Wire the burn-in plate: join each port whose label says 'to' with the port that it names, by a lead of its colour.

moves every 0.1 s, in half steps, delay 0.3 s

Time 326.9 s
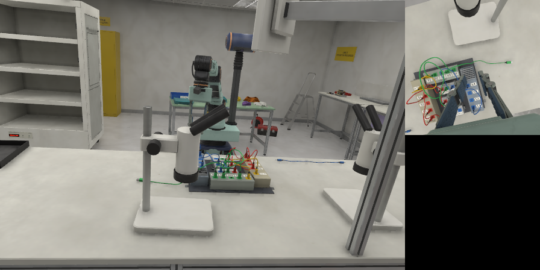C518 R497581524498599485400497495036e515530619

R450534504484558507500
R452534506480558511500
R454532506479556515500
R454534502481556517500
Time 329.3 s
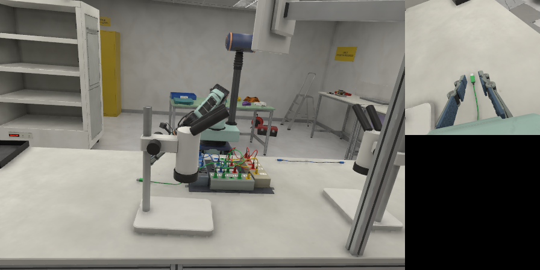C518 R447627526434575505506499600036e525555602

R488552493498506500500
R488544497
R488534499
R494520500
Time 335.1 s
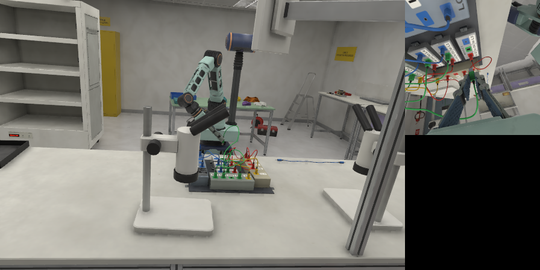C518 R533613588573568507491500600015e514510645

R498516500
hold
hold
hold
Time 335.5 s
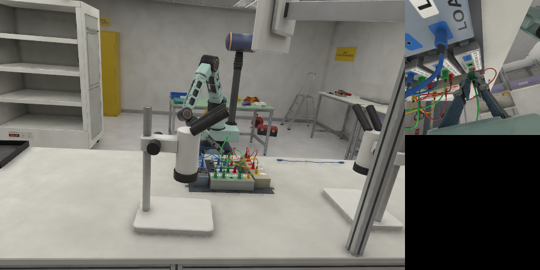C518 R534628589574567507491500600015e509517635

hold
hold
hold
hold
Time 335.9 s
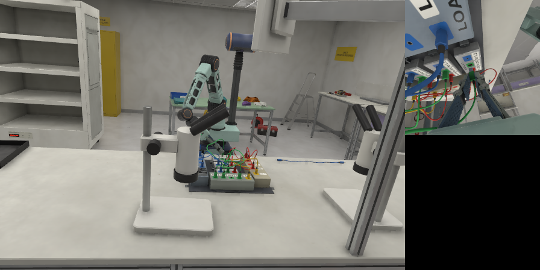C518 R534628589574567507491500600015e509516635

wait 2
R502502502
R504508502
R506510500
R504510500
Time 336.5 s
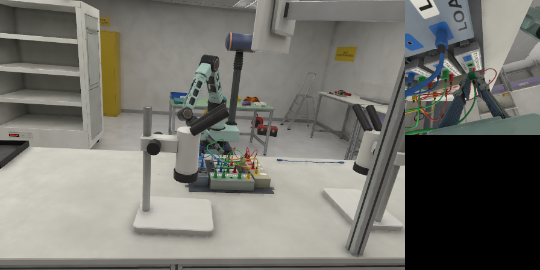C518 R534628589574567507491500600015e509516635

R500510500
R500510500
R500510500
R500510500
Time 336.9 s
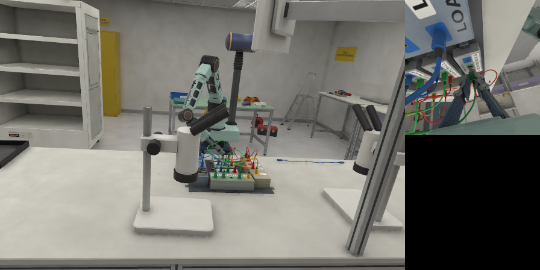C518 R534630589574567507491500600015e509517634

R500510500
R500512500
R500514500
R500514500
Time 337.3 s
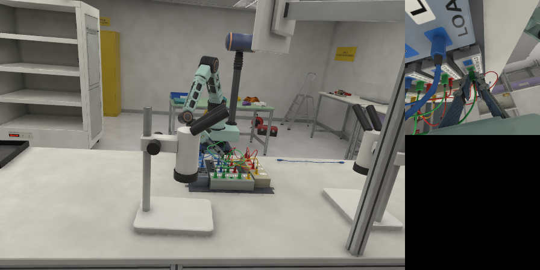C518 R534632589574567507491500600015e509518633

R500516500
R500518500
R500520500
R500518502
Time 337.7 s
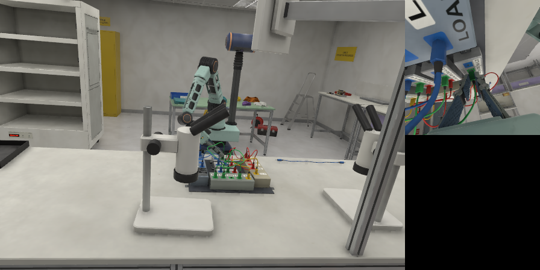C518 R534633589575566507491500600015e508519632

R500522502
R500528502
R500502500500500502500
R500500500
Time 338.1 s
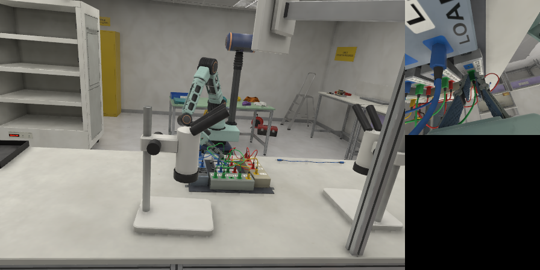C518 R534634589575566507491500600015e507520631

hold
hold
hold
hold
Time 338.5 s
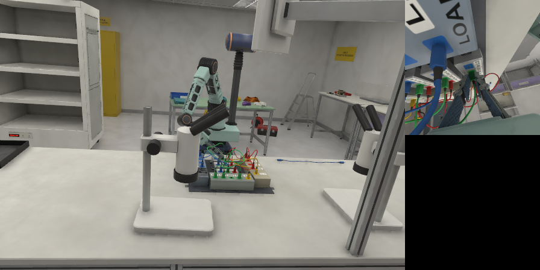C518 R534634589575566506491500600015e507520631

R500500500500498502511
hold
hold
hold
hold
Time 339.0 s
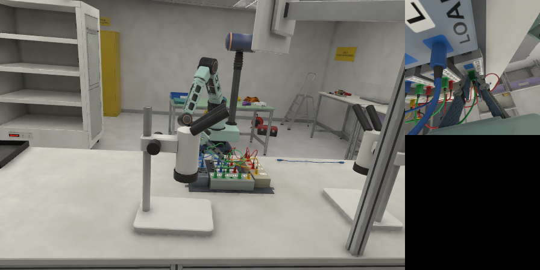C518 R534634589574566507490500600018e507520631

hold
R484468499499500514500
R468436497499500528500
R476424499496500546500
R494430500496498558500
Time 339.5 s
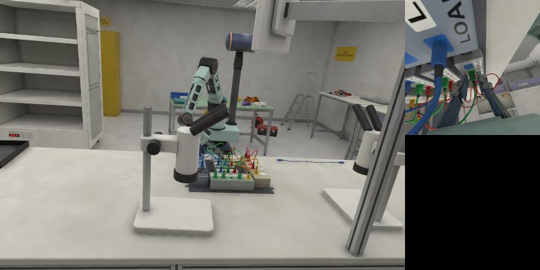C518 R534634589574567507490500600026e508520631

R504432498495498566500
R506432498495500566500
R506422496494500556500
R510408494496500546500
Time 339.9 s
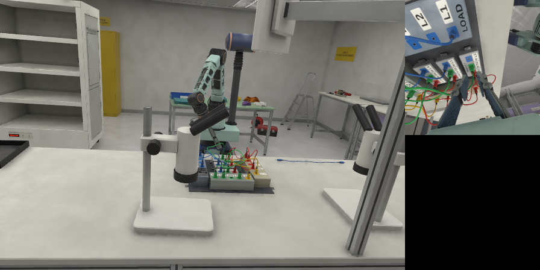C518 R530620589550587505490500600026e521507649

R519398487499500530500
R531398471499500518510
R552416452499500516500
R575446435501500518500
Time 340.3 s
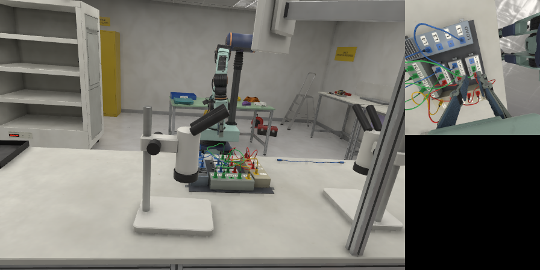C518 R532600588506600500490500600026e530500668

R593478428501500520500
R605500430499500520500
R614512451499500520500
R619516471499500520500
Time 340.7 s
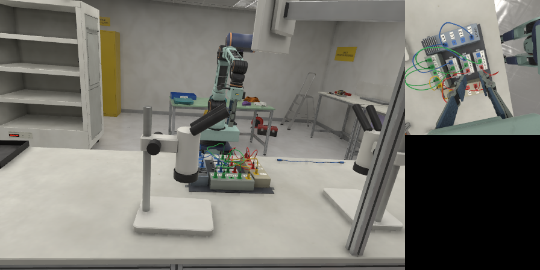C518 R544584577493600499491500600036e533501664

R620516493497498522500
R622518511497498522500
R623520527497500522500
R617524537497500520500
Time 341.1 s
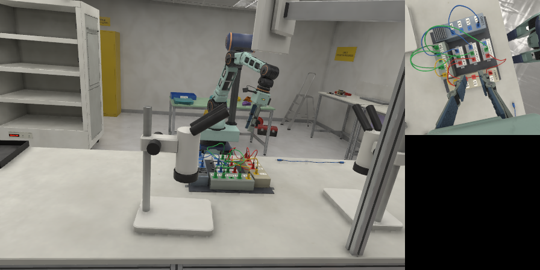C518 R565585568479598499491499600036e546508648

R610528547497500520500e575544487
R604532557499500520500
R595538564499500522500
R591544574497500522500
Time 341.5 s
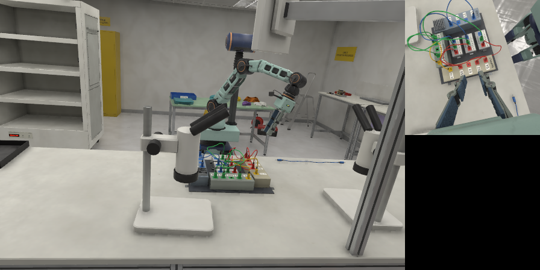C518 R594589574461592497491500600036e564517643

R583550582497500520500
R571552583499500520500
R564556589499500520500
R560558593499500518500
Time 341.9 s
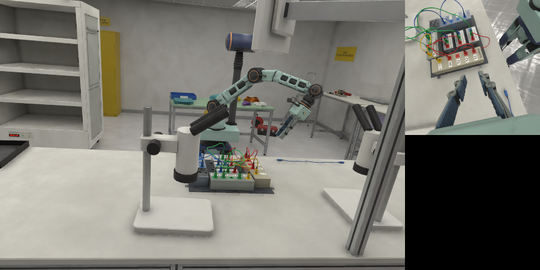C518 R615598588447585495491500600036e581528643

R554560592499500512500
R550566588500500508500
R533568567500502504500
R516564545
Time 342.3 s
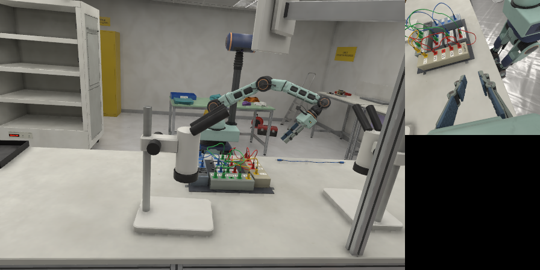C518 R629610608435576494491500600036e596540649

R503540520
R502512506
R500500502502500500500
hold
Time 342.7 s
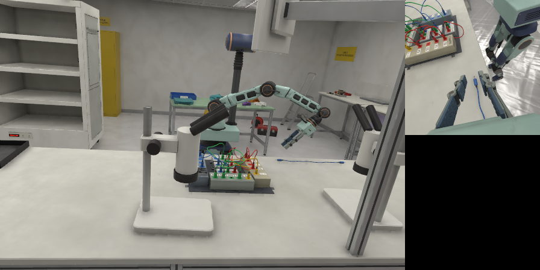C518 R635623620433574494492500600036e604548655

hold
R500516498500500500497
R500532496
R500546496
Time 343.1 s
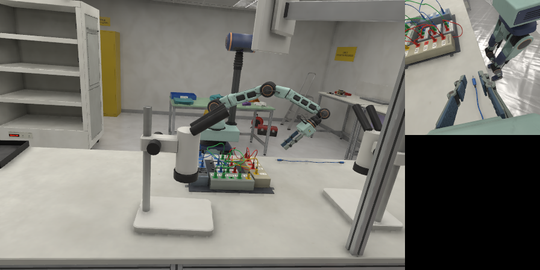C518 R635624621433574495492499600036e604549655

R498552496498498498500
R494556496e504514490
R494552496
R492546496
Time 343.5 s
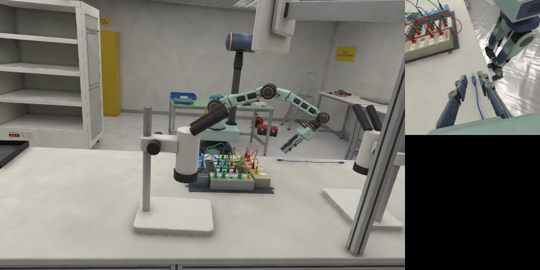C518 R635632621433574495492499600033e605552654

R488536497
R492522498
R498510498
R500504500
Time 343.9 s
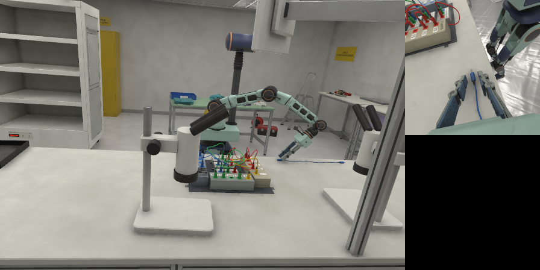C518 R634643620433574494491500600033e606555652

R500504500500500498467
hold
hold
hold
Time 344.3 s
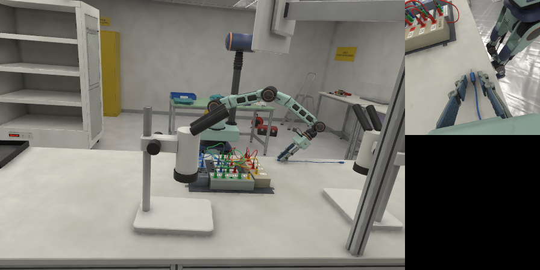C518 R633644620433574494491500600033e606555652

hold
hold
hold
hold
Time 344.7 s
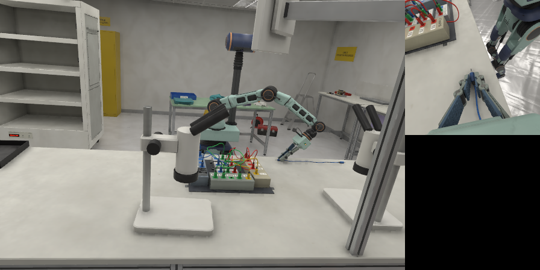C518 R633645619434575494491500600013e606555652

R488462495
R472424489500502498500
R451406478501504488500
R433414471503506478500
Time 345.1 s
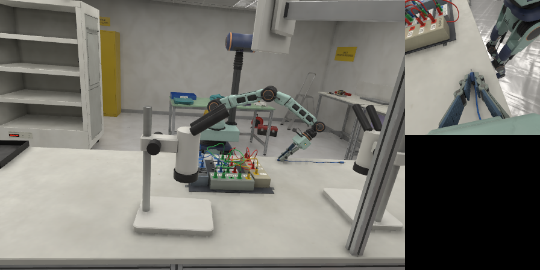C518 R633644620434575494491500600012e606555652

R423424469503510468500
R419432469504512460500
R415438470502514454500
R411446472502514454500
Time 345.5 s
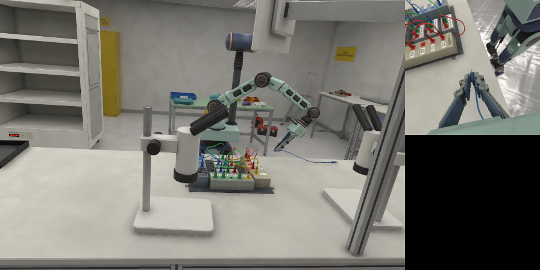C518 R621626614443582496494501600012e593534652

R407454474504514456500
R405462476506514460500
R401468476512514464500
R397476478517514467500
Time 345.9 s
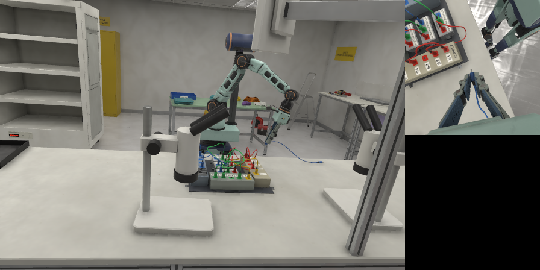C518 R601613608474597501504500600012e564510656

R397484478520512465500
R397490482518510461500
R391496483512508454500
R388504487506508450500
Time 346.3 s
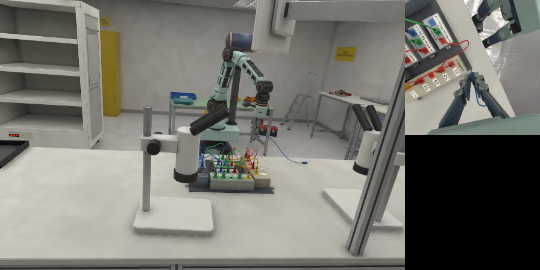C518 R582608604499599510512490599012e543502664

R390512493494510446500
R390518495482514445500
R390526493472520449500
R392534487468522455500
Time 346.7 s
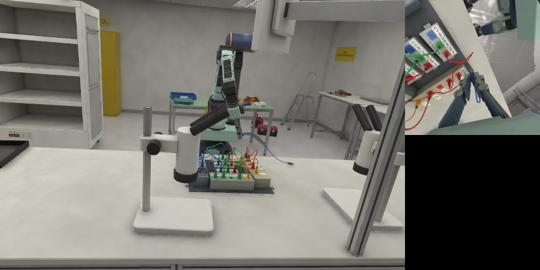C518 R557607601538591518513476596012e533501663

R401548474469520471500
R418560460475520485500
R453560466482516495500
R483552475488510501500
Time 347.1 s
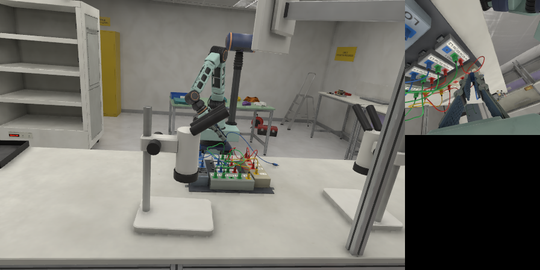C518 R534613598570571493521489597012e522503657

R499540484
R502528490498502504500
R502516494
hold
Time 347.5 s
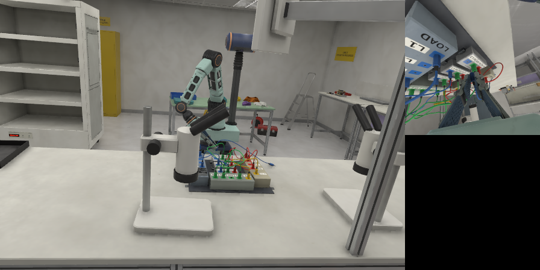C518 R525625591572566478530500595012e513510644

R500500500
hold
hold
hold
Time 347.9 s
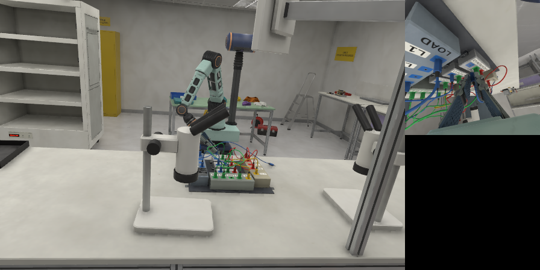C518 R526628590571567477531501595012e512511642

R500502500
R502508500502498498500
R502512498
R502512498500498500500
R500510500
R500510502
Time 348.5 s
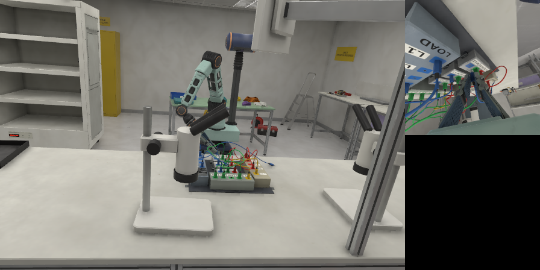C518 R526629590571567478530499595012e512512641

R500510500
R500510500
R500510500
R500512502
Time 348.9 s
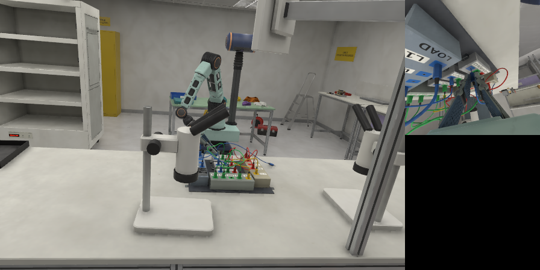C518 R526631590571567478529500596012e511513639

R500512502
R500512502
R500514502
R500516502
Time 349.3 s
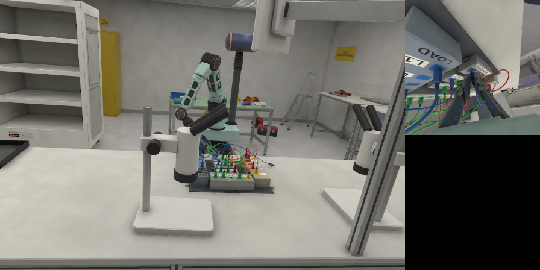C518 R526633590572566478529500596012e511514638

R500516502
R500516502
R500520502
R500524502
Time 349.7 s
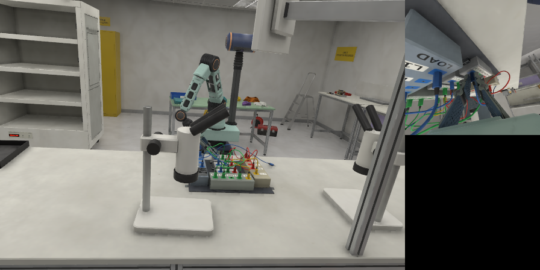C518 R526635590572566477530500596012e510515636

R500528502
R500502498502500502500
R500500500
R500498500502500504500
